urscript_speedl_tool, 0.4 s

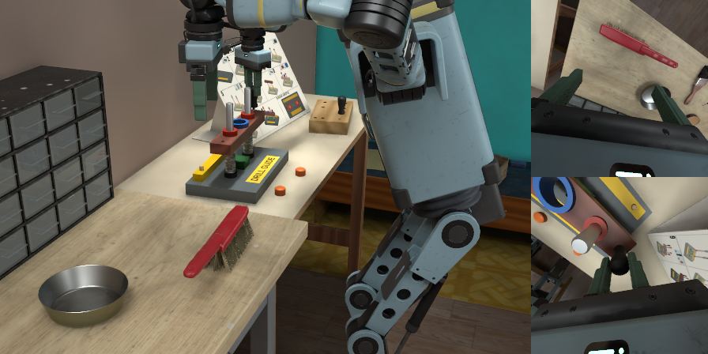R -35 567 1923, 1 100 0, -63 1 78, 27. L -107 382 1212, 0 100 0, -10 0 -100, 110. Base. Camera 786, 0 40 92, 100 0 0

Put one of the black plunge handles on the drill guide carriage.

speedl(in_tool([0.000, 0.001, 0.029, 0.00, 0.00, 0.00]), a=5) # right
rq_move(214) # right
speedl(in_tool([0.000, 0.000, 0.000, 0.00, 0.00, 0.00]), a=5) # left
rq_move(0) # left
set_base([0.000, 0.000, 0.000])
